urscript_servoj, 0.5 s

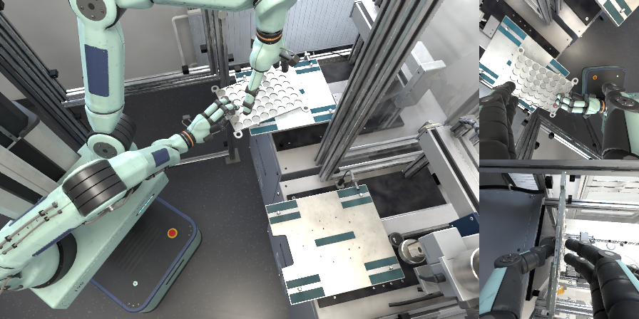R joints -58 74 19 103 18 -69 -8, 263 554 6, 26 96 -10, 2 10 99, 20, tips 0 -22 176, 15 20 178, -15 20 178. L joints 28 -2 0 87 -50 103 29, 389 555 220, 0 0 -100, 0 -100 0, 152, tips 0 92 177, 15 -91 178, -15 -91 178. Torso joints 350. Camera 651 44 913, -25 36 -90, 84 54 -2
servoj([-1.0113, 1.2829, 0.3386, 1.7899, 0.3220, -1.1977, -0.1340]) # right
rq_move(222) # right
set_thumb([0.000, -0.022, 0.176]) # right
set_index([0.015, 0.020, 0.178]) # right
set_middle([-0.015, 0.020, 0.178]) # right
servoj([0.4970, -0.0329, 0.0001, 1.5150, -0.8698, 1.8004, 0.5108]) # left
rq_move(0) # left
set_thumb([0.000, 0.092, 0.177]) # left
set_index([0.015, -0.091, 0.178]) # left
set_middle([-0.015, -0.091, 0.178]) # left
set_torso([0.350])

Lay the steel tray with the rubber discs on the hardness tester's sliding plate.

servoj([-1.0823, 1.4742, 0.3743, 1.5622, 0.5631, -1.4918, -0.1358]) # right
rq_move(221) # right
set_middle([-0.015, 0.021, 0.178]) # right
